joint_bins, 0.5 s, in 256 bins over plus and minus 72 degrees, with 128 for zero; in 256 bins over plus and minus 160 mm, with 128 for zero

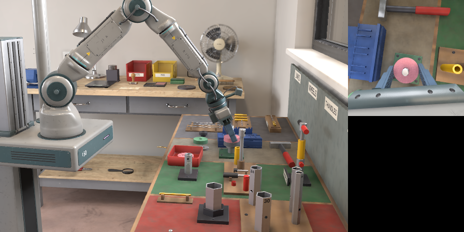R joints -20 40 -2 102 7 14 -6, 638 192 74, 39 13 -91, 32 -95 0, 56. Torso joints 564. Base. Camera 755 -1313 522, -21 95 -24, 98 22 0

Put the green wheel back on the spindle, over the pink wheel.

127 125 127 132 128 128 129 170 128 128 128 128
